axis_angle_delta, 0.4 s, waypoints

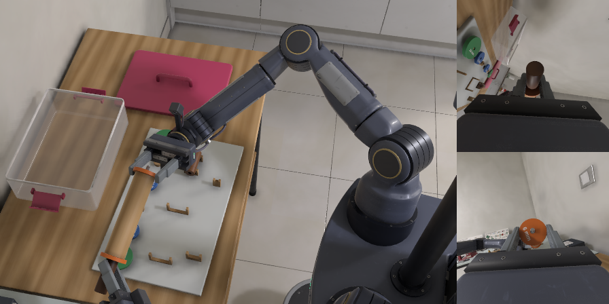R 573 21 261, 17 92 35, 98 -12 -16, 55. L 584 219 184, 71 -70 6, 26 34 90, 25. Base. Camera 202 624 1303, 17 -55 -81, -95 -30 0

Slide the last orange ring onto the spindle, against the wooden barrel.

right position: 0.0 0.1 0.0; rotation: 0.31 -0.95 0.00 0.4; gripper: 7.5
left position: 0.0 -0.2 0.2; rotation: -0.99 -0.07 -0.11 0.9; gripper: 0.0
base: 0.0 0.0 0.0
